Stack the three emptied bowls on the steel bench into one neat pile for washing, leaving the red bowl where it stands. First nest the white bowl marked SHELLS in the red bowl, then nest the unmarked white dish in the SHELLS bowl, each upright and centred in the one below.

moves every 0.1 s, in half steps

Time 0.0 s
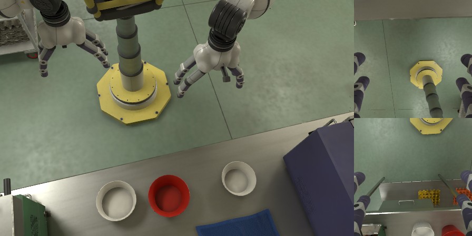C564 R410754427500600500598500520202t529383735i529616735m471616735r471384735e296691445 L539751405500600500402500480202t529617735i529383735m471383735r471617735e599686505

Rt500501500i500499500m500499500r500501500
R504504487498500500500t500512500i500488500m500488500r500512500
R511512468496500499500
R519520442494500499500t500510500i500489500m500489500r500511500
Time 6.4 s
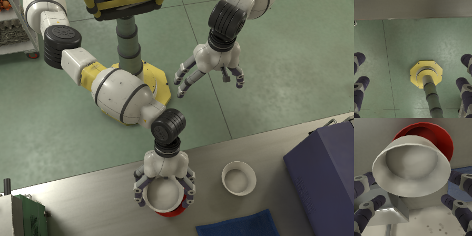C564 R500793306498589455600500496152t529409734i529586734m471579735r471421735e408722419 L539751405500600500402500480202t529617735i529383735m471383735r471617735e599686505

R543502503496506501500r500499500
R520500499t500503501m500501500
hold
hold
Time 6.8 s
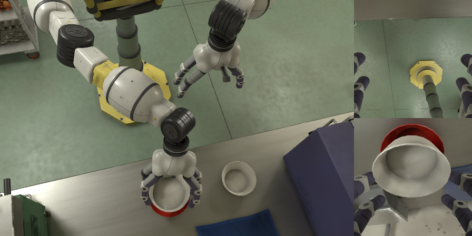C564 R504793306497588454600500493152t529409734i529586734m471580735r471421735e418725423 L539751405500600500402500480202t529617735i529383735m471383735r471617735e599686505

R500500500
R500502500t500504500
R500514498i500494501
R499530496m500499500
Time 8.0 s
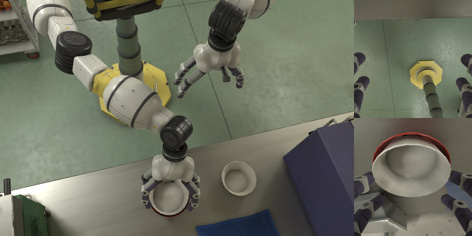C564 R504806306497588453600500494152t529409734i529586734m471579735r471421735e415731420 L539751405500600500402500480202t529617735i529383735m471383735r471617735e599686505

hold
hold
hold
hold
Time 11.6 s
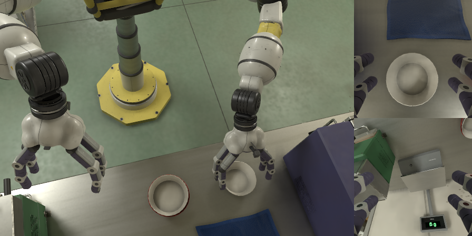C564 R424726307498588453600500494169t529403734i529597735m471596735r471403734e347688426 L579805329512581443402500479169t529598734i529403734m471403734r471598735e604723489

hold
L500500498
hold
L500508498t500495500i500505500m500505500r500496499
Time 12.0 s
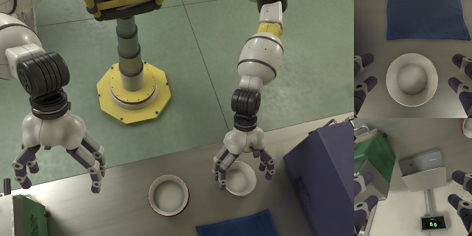C564 R424726307497588453600500494169t529403734i529597735m471596735r471403734e347688426 L579805328512581443402500480169t529597734i529403734m471403734r471597735e603723488

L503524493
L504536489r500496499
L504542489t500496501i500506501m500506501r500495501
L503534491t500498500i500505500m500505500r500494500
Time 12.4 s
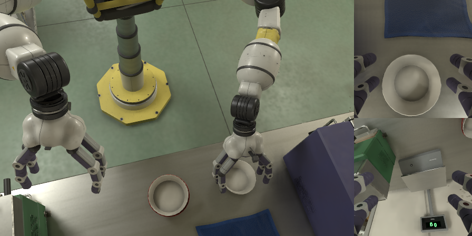C564 R424726307497588453600500494169t529403734i529597735m471596735r471403734e347688426 L579813326512581443402500480157t529591735i529409735m471409735r471591734e602727487

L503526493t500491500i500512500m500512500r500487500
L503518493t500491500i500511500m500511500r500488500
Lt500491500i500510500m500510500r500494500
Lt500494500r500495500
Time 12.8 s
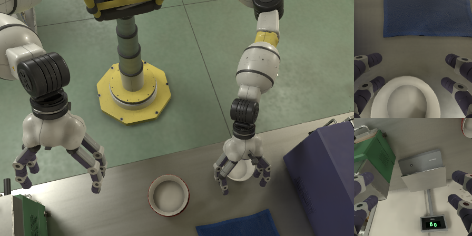C564 R424726307497588453600500494169t529403734i529597735m471596735r471403734e347688426 L580816325512581443402500480135t529581734i529421735m471421735r471580734e602729485

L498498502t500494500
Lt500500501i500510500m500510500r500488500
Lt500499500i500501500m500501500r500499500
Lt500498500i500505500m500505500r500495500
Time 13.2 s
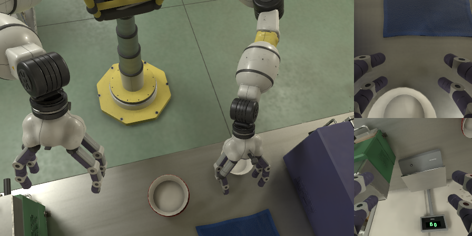C564 R424726307497588453600500494169t529403734i529597735m471596735r471403734e347688426 L580816325512581443402500480126t529579735i529427735m471427735r471573734e602729486

R510506500t500495500i500505500m500506499r500495500 L500486502t500499500i500499501m500499501r500501501
R527520502500502500500 L500464502t500508501i500491501m500491501r500509501
R547536503500506500500i500504500m500505500 L501450520t500518500i500479500m500479500r500521500
R565550504498508500500m500502500e543510491 L500450555t500520499i500477499m500477499r500523499e537452543
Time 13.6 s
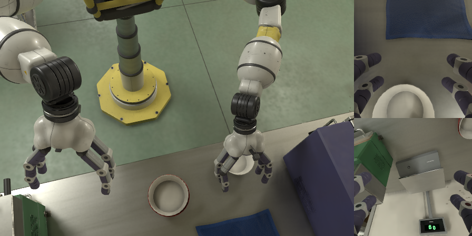C564 R431732307496588453600499491178t529398734i529602735m471602734r471399734e350689424 L579808329512581442402500479151t529590735i529414736m471414736r471587735e603726488

R578558504498510498500e551512490 L503466585r500516499e556448562
R582560505498510498500e559516487 L503486597
R582562503500508500500e563520488 L501502587t500501500
R583566503500508500500e567524490 L500506567t500499500
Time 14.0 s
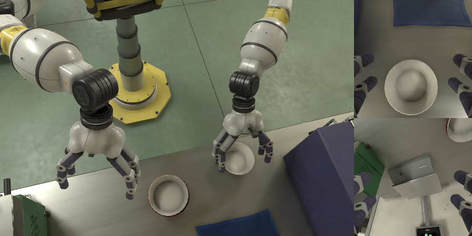C564 R449746308493588453599499483178t529398734i529602735m471602734r471399734e364693422 L580805348513580441402500479171t529599734i529403734m471403734r471598735e616716502

R582564503498508498500e567526490 L502504538
R580562504498508498500e567526492 L500504516
R582564503498508498500e572528495
R583564503498508498500e576532496
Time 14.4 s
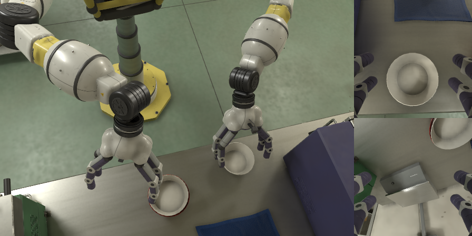C564 R466760309490588454597498476178t529398734i529602735m471602734r471399734e380699420 L580805351512581442402500480170t529598734i529403734m471403734r471598734e619715505

R582564505498508498500e577538498
R582562503498508498500e580538504
R582564503498508498500
R582562503496508499500
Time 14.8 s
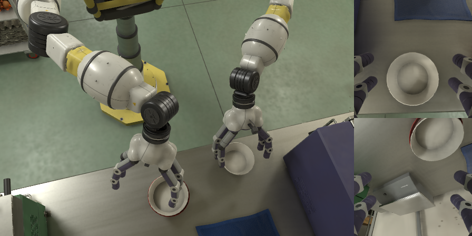C564 R484774310488588454595497469178t529398734i529602735m471602734r471399734e400708421 L580805351512581443402500479170t529598734i529403734m471403734r471598734e618715505

R580566504496510499500 L500500500
R577568502496510499500
R566576496496508499500t500503501i500498501m500498501r500503501
R545588487t500508502i500491502m500491502r500509502
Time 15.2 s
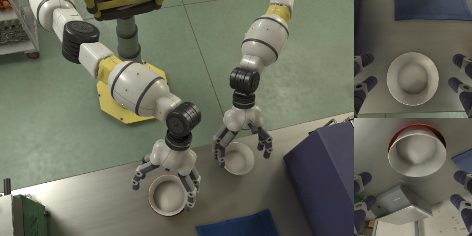C564 R499790310485588455592496462176t529399735i529601735m471601735r471400735e422723426 L580805351512581443402500479170t529598734i529403734m471403734r471598734e618715505

R522586482t500503501i500498501m500498501r500503501e529550502 L500500500
R505572481t500506500i500492501m500491501r500508501e505532493
R498552484t500500499i500499499m500499499r500501499
R496538488t500508499i500492499m500492499r500508499
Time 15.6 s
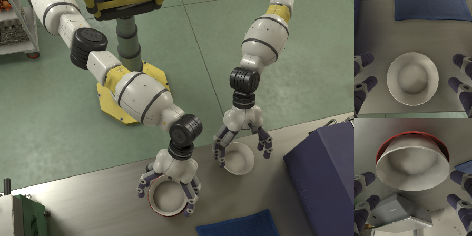C564 R501804307485587454592496462163t529405735i529594736m471594736r471407735e428733426 L580805351512581443402500479170t529598734i529403734m471403734r471598734e618715505

R496522490t500508500i500492499m500492499r500508499
Rt500509499i500491499m500490499r500509499
Rt500495500i500503500m500496500r500504500
Rt500497500i500499500r500501500
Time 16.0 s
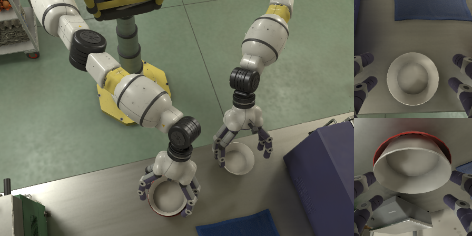C564 R501806306485587453593495462158t529408734i529591735m471585735r471415735e427734426 L580805351512581443402500480170t529598734i529403734m471403734r471598734e619715505

Rt500503501i500491501m500493501r500507501
R502498502498500502500t500514501i500480501m500483501r500517501 L501508496t500498501i500502501m500502501r500498501
R505496505493500507500t500517501i500476501m500478500r500522500 L501522492t500493501i500509501m500509501r500491501
R507496507487500510500m500484500 L502536488t500498500i500503500m500503500r500498500
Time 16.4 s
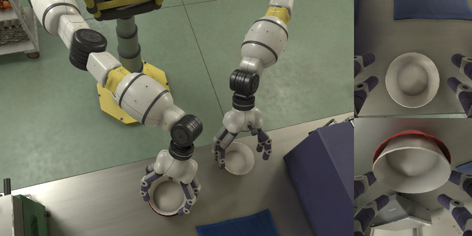C564 R501805307483585450593497463151t529410735i529586735m471567735r471433735e427734426 L580808350512581443402500480161t529594735i529407735m471407735r471593735e618716504

R507496507486500512500t500518500i500476500m500490499r500511499 L504540487t500494501i500509501m500509501r500491501
R505496505491500509500t500514501i500482501m500501500r500499500 L502534490t500499499i500502499m500502499r500498499
R503500504497500505500t500511500i500486500m500506499r500494500 L501526494t500491500i500510500m500510500r500490500
Rt500505500i500493500m500504500r500496500 L501518496t500491499i500510499m500510499r500490499
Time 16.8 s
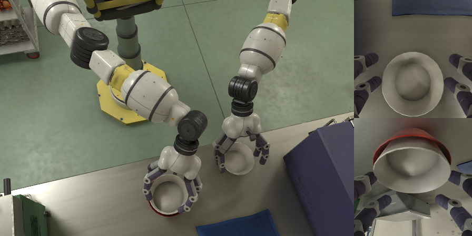C564 R502805307478581445593500463150t529411734i529587734m471567735r471434735e428733427 L580816348512581443402500480148t529588735i529414735m471414735r471586735e617721501

Rt500499500i500499500m500498500r500502500 Lt500490500i500511500m500511500r500489500
R500500500t500497501i500501501m500498501r500502500 Lt500493500i500504500m500499500r500501500
Rt500496501i500503501m500501501r500499500 Lt500494500i500503500
Rt500490500i500510500m500515500r500485500 L500500498t500503500i500506500m500508500r500492500
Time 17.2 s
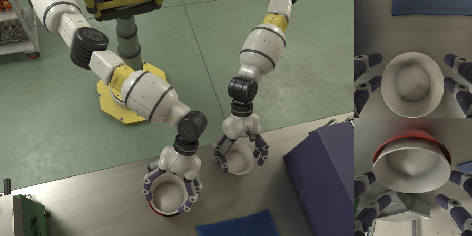C564 R502805307478581445593500463157t529407735i529590735m471566736r471435735e428733427 L580816348512581443402500480131t529578735i529422735m471415735r471585735e617721501

Rt500484499i500520500m500533499r500466500 Lt500499501i500514500m500517500r500483500
Rt500491500i500515500 L500500500t500494501i500520500m500524500r500476500
Rt500501500i500505500r500480499
Rt500507500i500494499
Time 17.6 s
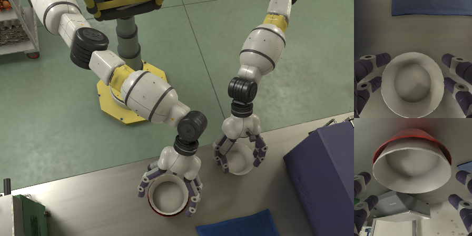C564 R502805307478581445593500463181t529398735i529605735m471598735r471403735e428733427 L580816348512581443402500480107t529574736i529441735m471417734r471583734e617721501

Rt500505500i500493500 Lt500499500i500502500m500521501r500479501
Lt500503499i500482500m500507500r500493500
Li500481500m500508500r500492500
Ri500499500 Lm500509500r500491500
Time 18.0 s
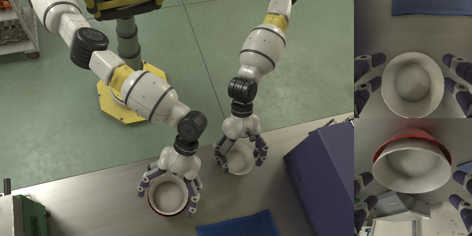C564 R502805307478581445593500463173t529401735i529599735m471598735r471402735e428733427 L580816348512581443402500480124t529576735i529427735m471417734r471583734e617721501

Lm500511500r500489500
Lm500512500r500488500
Lm500513500r500487500
Lm500514500r500485500
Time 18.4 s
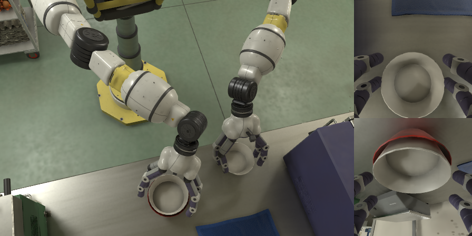C564 R502805307478581445593500463172t529401735i529598735m471598735r471402735e428733427 L580816348512581443402500480127t529576735i529424735m471417734r471583734e617721501

R501488504 L500488500m500516501r500484500
R504466510 L500470500m500517501r500483500
R498438514 L498444500m500518501r500482500
R485418521e476438500 L496422501m500519500r500481500e493462507
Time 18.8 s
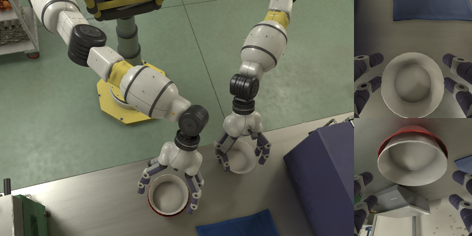C564 R502796309478580445593500463172t529401735i529598735m471598735r471402735e427729427 L581808347512581442402500480127t529576735i529424735m471417734r471583734e617719502

R462410516e452424491 L485410494m500520500r500480500
R441412509e429424485 L469406485m500521500r500479500
R423424502e416430483 L447422474502502500500m500522500r500478500
R417430497 L429444460502506498500m500524500r500477500
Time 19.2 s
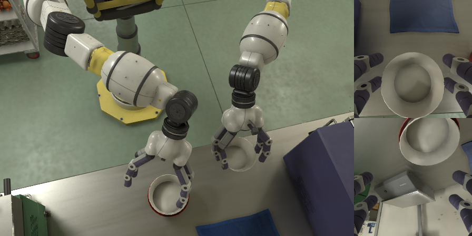C564 R489778311478580444593499463172t529401735i529598735m471598735r471402735e412712424 L572790343510581443402499481127t529576735i529423735m471417734r471582734e612711500

R414432495 L414468457500510498500m500525500r500476500
R412430495 L408486454498510498500m500526500r500475500
R413432497e423452498 L409496451498510500500m500527500r500473500
R413430497e428452503 L409500451498510500500r500472500
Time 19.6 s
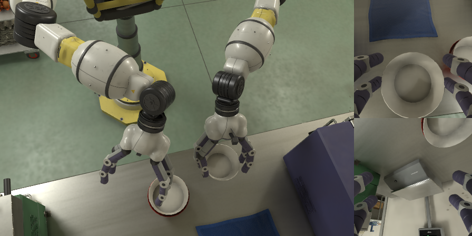C564 R470763311478580444593499463172t529401735i529598735m471598735r471402735e392700422 L553787333506582442401500489127t529576735i529423735m471418734r471582734e599712489

R413430497e430460503 L410500453498508500500m500528499r500471500
R415430497e432464505 L408498454498508498500m500530499r500470499
R417434497e434466508 L410498453498508498500m500531499r500469499
R415432497e437468510 L407500452498508500500m500532499r500468499
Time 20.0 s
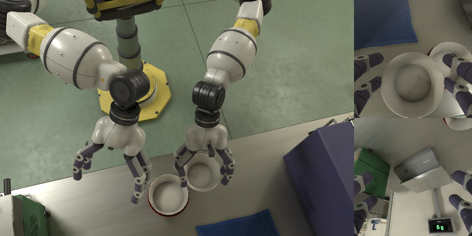C564 R452748310479581445593499463172t529401735i529598735m471598735r471402735e375691424 L532788322503582443400500495127t529576735i529423735m471418734r471582734e582715479

R415432497e439470512 L410502453496508501500m500533499r500467499
R415432497e441472513 L409500451496510499500r500466499
R415432497e443474513 L410500453496510499500m500535498r500465499
R418436497e450476514 L414498455496508501500m500536498
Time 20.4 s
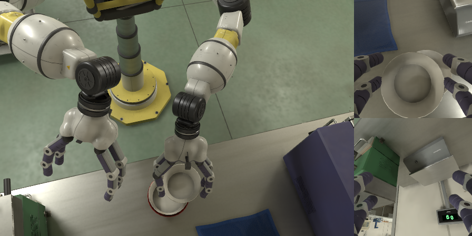C564 R433733309479581445593500463172t529401735i529598735m471598735r471402735e361685427 L513788312498582442400500503127t529576735i529423735m471418734r471582734e564721470

R431444497 L427498461496506501500m500537498r500464498
R451458499 L447500472498504498500r500463498
R473476498 L471498482496502499500m500538498r500462498
R490490500 L491498491m500539497r500461498
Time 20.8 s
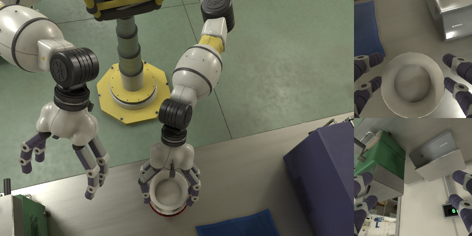C564 R423725309479581446593499463172t529401735i529598735m471598735r471402735e353682429 L502788307497582442400500506127t529576735i529423735m471418734r471582734e548725465

Lm500540497r500460498
Lm500541497r500459497
R500500500 Lm500542497r500458497
Lm500543497r500457497
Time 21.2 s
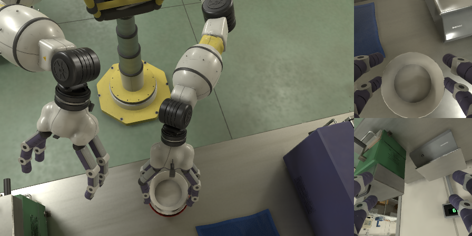C564 R424725309478581445593500463172t529401735i529598735m471598735r471402735e354682429 L502788306497581441400500506127t529576735i529423735m471418734r471582734e549725465

Lm500544496r500456497
Lm500545496r500455497
L502506502m500546496r500454496
R500500500 L502522500r500453496
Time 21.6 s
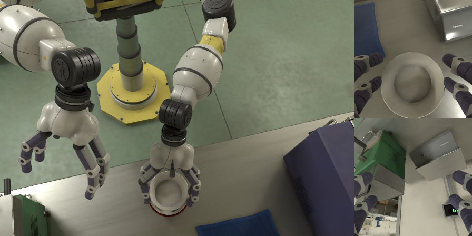C564 R424725309478581445593500463172t529401735i529598735m471598735r471402735e354682429 L503789306497581441400500505127t529576735i529423735m471418734r471582734e549725465

L502538500m500547496
L500548500m500548495r500452496
L500542500m500549495r500451495
L500530502m500550495r500450495
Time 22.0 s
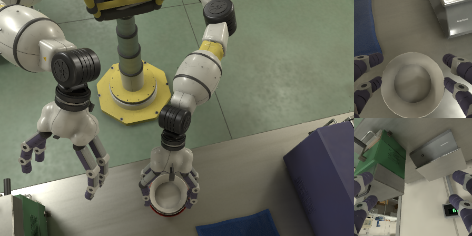C564 R424725309478581445593500463172t529401735i529598735m471598735r471402735e354682429 L502799306497581441400500505127t529576735i529423735m471418734r471582734e551730465

L502520502m500551495r500449495
L500514502m500552494r500448495
L500508500r500447494
L500502500m500553494
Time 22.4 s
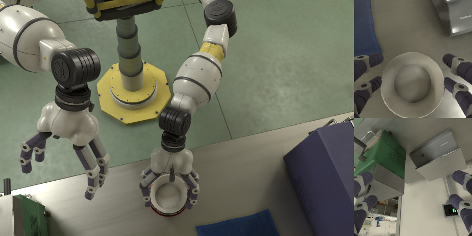C564 R424725309478581445593500463172t529401735i529598735m471598735r471402735e354682429 L503802306497581441400500505127t529576735i529423735m471418734r471581734e552731464

Lm500554494r500446494
Lr500445494
Lm500555494
Lt500515500i500486500m500542499r500458499
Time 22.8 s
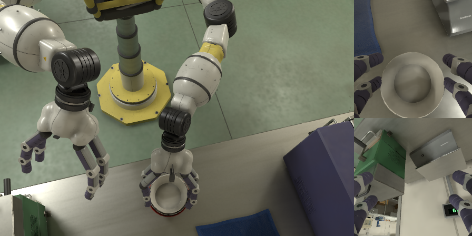C564 R424725309478581445593500463172t529401735i529598735m471598735r471402735e354682429 L503802306497581441400500506128t529577735i529423735m471418734r471581734e551731464

Lt500516500i500484500m500539500r500461500
Lm500537501r500463501
Lm500535501r500465501
Lm500533501r500467501
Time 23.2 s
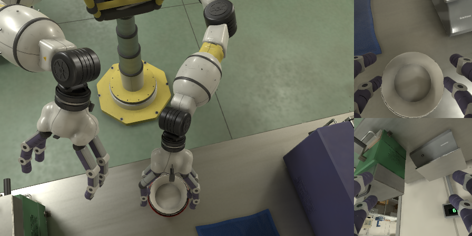C564 R424725309478581445593500463172t529401735i529598735m471598735r471402735e354682429 L503802306497581441400500506158t529592735i529408735m471418736r471582736e551731464

Lm500531501r500469500
Lm500529501r500471500
Lm500527501r500473500
Lm500525500r500475500
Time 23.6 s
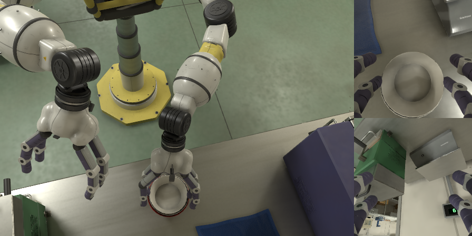C564 R424725309478581445593500463172t529401735i529598735m471598735r471402735e354682429 L503802306497581441400500506159t529592735i529408735m471418737r471582737e551731464

Lm500523500r500477500
Lm500521500r500479500
Lm500519500r500481500
Lm500518500r500483500
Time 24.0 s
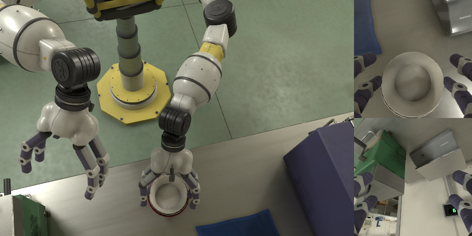C564 R424725309478581445593500463172t529401735i529598735m471598735r471402735e354682429 L503802306497581441400500505159t529592735i529408735m471418737r471583737e551731464

Lm500516500r500484500
Lm500514500r500486500
Lm500511500r500488500
Lm500510500r500490500
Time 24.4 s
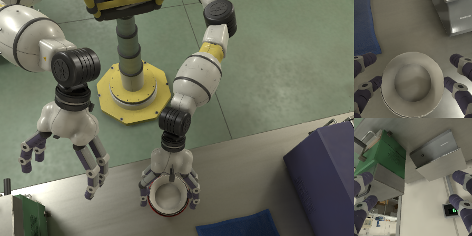C564 R424725309478581445593500463172t529401735i529598735m471598735r471402735e354682429 L503802306497581441400500506159t529592735i529408735m471417736r471583736e551731464

Lm500508500r500492500
Lm500506500r500493500
Lm500504499r500495499
Lm500502499r500497499
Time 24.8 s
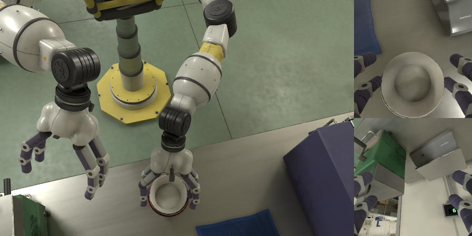C564 R424725309478581445593500463172t529401735i529598735m471598735r471402735e354682429 L503802306497581441400500506159t529592735i529408735m471417735r471583735e551731464

Lm500501499r500498499
Lm500499500r500500499
Lm500498500r500501500
Lm500497500r500503500
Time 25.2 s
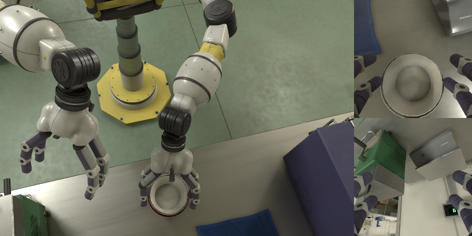C564 R424725309478581445593500463172t529401735i529598735m471598735r471402735e354682429 L503802306497581441400500506159t529592735i529408735m471415735r471585734e551731464

Lm500496500r500505501
Lm500494500r500506500
Lr500505500
hold
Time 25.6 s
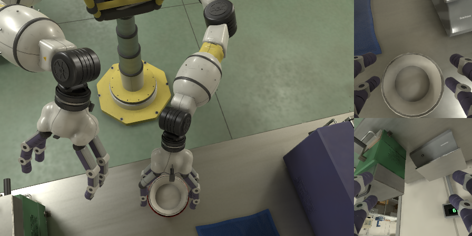C564 R424725309478581445593500463172t529401735i529598735m471598735r471402735e354682429 L503802306497581441400500506159t529592735i529408735m471409735r471591735e551731464

Lm500498500r500502500
L501490504
L500472510
L501446518t500510500i500490500m500489500r500511500
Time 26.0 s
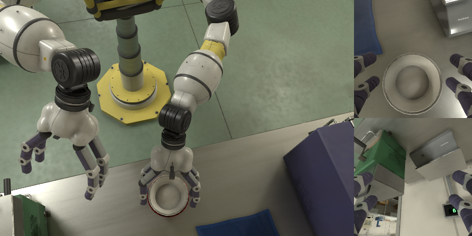C564 R424725309478581445593500463172t529401735i529598735m471598735r471402735e354682429 L503797308497581441400500505159t529592735i529408735m471408735r471592735e553729465

R500498502 L502426526
L504416536
L505414546e532434525
L505422556
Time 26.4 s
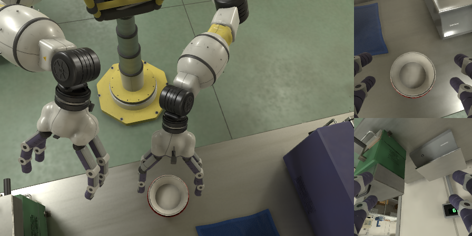C564 R424725309478581445593500463172t529401735i529598735m471598735r471402735e354682429 L503779316497580440400500505178t529602735i529398735m471398735r471602735e560717470

L506432566
L508450562
L505466546
L502482526
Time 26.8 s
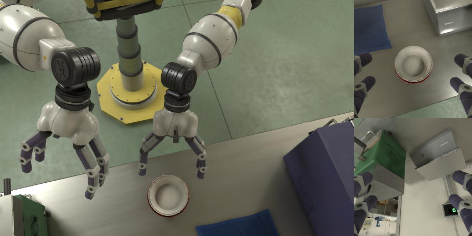C564 R424725309478581445593500463172t529401735i529598735m471598735r471402735e353682429 L504769328497580440400500505178t529602735i529398735m471398735r471602735e570705477

L502496510
hold
hold
hold
